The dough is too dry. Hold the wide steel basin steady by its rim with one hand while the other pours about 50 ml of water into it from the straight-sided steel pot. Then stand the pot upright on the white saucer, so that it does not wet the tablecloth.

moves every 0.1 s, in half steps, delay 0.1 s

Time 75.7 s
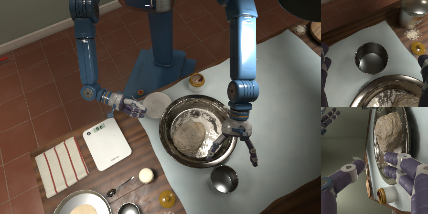C564 R470713350592525469475597503028t500477646i512522647m488522647e421643433 L551689292492570429400499510126t500575645i512426647m488426646e555615414

R504532508e488588496 L505532509e470570474
R504532508e488588496 L505532509e470570474
R503530510e487586497 L504532511e470570474
R503532510e487586497 L504534511e470570474
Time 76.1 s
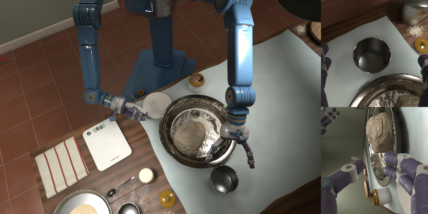C564 R470721350592525469475597503028t500477646i512522647m488522647e421651433 L551697292492570429400499510126t500575645i512426647m488426646e555623413

R504532508e490586497 L503532510e470570474
R504526508e490582497 L505528509e471570475
R504512508e490566497 L505512509e472558478
hold
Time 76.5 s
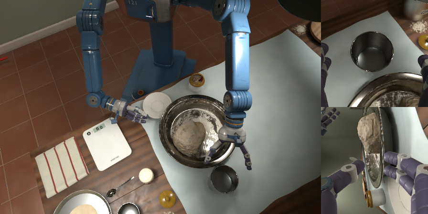C564 R470728350592525469475597504028t500477646i512522647m488522647e421659433 L551704292492570429400499510126t500575645i512426647m488426646e555631413

hold
hold
hold
hold
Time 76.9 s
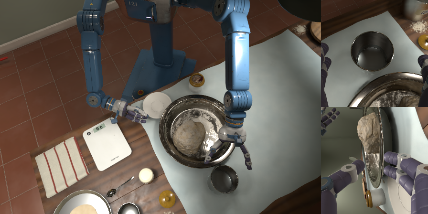C564 R470728350592525469475597503028t500477646i512522647m488522647e421659433 L551704292492569428400499510126t500575645i512426647m488426646e555632414

hold
hold
hold
hold
hold
